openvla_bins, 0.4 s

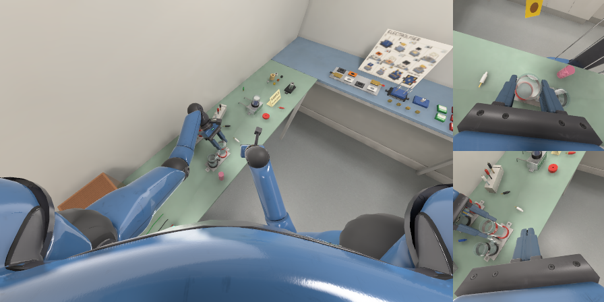R 107 -16 747, 1 -17 99, 100 1 -1, 2. L -26 -37 848, 55 69 48, -55 72 -42, 47. Base. Camera 832, 0 -51 -86

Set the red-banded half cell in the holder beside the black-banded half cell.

128 128 128 128 128 128 0 128 136 143 128 128 128 101 128 128 128
